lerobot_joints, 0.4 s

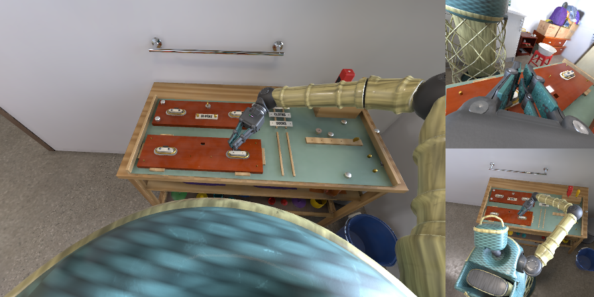R joints 92 23 60 92 -13 -78 -117, 557 72 101, -86 42 -30, 45 89 -2, 8. Torso joints 662. Base. Camera 120 16 699, 55 13 -82, 22 -97 0
{"j1.pos": 92.0, "j2.pos": 23.2, "j3.pos": 59.7, "j4.pos": 91.5, "j5.pos": -12.5, "j6.pos": -78.3, "j7.pos": -116.6, "grip.pos": 7, "t1.pos": 662.4, "forward.pos": 0.0, "left.pos": 0.0, "turn_left.pos": 0.0}

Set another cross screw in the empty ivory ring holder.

{"j1.pos": 91.1, "j2.pos": 23.4, "j3.pos": 59.8, "j4.pos": 91.2, "j5.pos": -13.1, "j6.pos": -78.3, "j7.pos": -118.3, "grip.pos": 0, "t1.pos": 662.4, "forward.pos": 0.0, "left.pos": 0.0, "turn_left.pos": 0.0}
